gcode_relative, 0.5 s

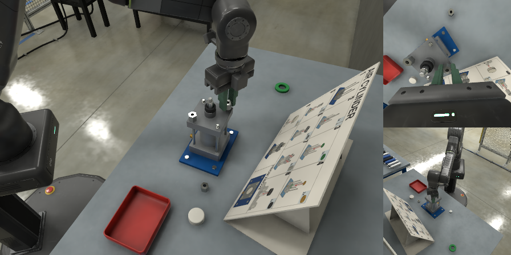R 686 -137 165, 0 0 -100, 93 37 0, 18. Base. Camera 501 -616 660, 12 64 -76, 97 -23 -4

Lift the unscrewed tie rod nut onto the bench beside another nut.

G91 G1 X-0.2 Y13.4 Z14.1 A0.0 B0.1 C-7.2 S0.2
